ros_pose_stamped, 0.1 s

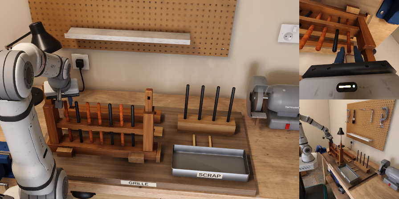R 409 133 258, 37 22 -90, -51 86 0, 26. Camera -455 -477 1001, 77 26 -58, 32 -95 1
pose: {position: {x: 0.4095, y: 0.1331, z: 0.2583}, orientation: {x: -0.256, y: 0.941, z: 0.058, w: 0.211}}
gripper: {position: 0.0259}

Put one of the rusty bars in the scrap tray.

pose: {position: {x: 0.4095, y: 0.1331, z: 0.2581}, orientation: {x: -0.256, y: 0.941, z: 0.058, w: 0.211}}
gripper: {position: 0.0000}
